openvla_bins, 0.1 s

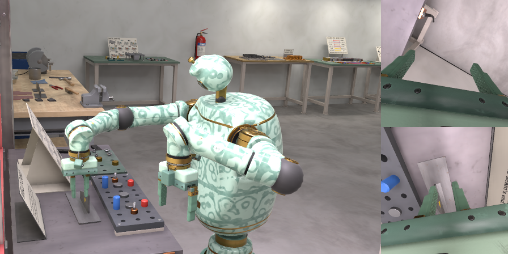R -373 224 1611, -5 97 25, -92 6 -40, 30. L -38 220 1292, -5 97 25, 66 22 -72, 110. Base. Camera 728, 6 -97 -25

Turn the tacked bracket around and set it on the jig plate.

128 124 137 128 128 128 69 128 128 128 128 128 128 255 128 128 128
